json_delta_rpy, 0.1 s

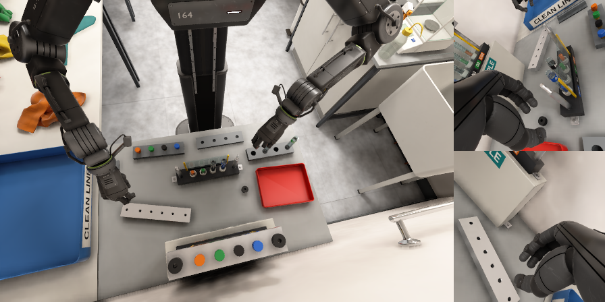R 432 -307 193, 0 0 -100, 98 17 0, 16, tips 13 25 104, 20 54 105, 5 54 105, -8 34 56, -18 33 50. L 347 130 214, 2 -1 -100, -51 86 -2, 28, tips 12 -19 104, 20 -59 105, 5 -60 106, -9 -34 56, -18 -32 50. Base. Camera 591 -86 829, -34 14 -93, 20 98 8

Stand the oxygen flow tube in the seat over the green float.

{"left": {"rotation": {"roll": -0.1, "pitch": -0.1, "yaw": 0.0}, "grip": 0.35}}
